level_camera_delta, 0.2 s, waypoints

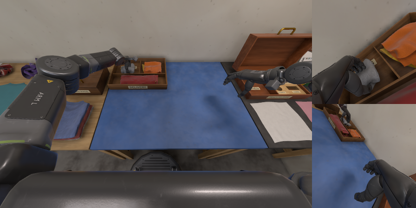R 397 406 360, -4 100 7, -50 -8 86, 76, tips 15 1 124, 21 92 125, 4 92 125, -13 92 122, -27 94 108. L -209 512 659, -2 99 14, 0 14 -99, 52, tips 15 -13 124, 21 -80 125, 4 -81 125, -12 -81 121, -27 -83 109. Base. Head 0 54. Camera 554, 0 84 55, 100 0 0

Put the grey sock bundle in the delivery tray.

R500500500500500500501t500500500i500500500m500500500r500500500l500499500 L500482495501500500499t500499500i500500500m500500500r500500500l500500500 B500500500
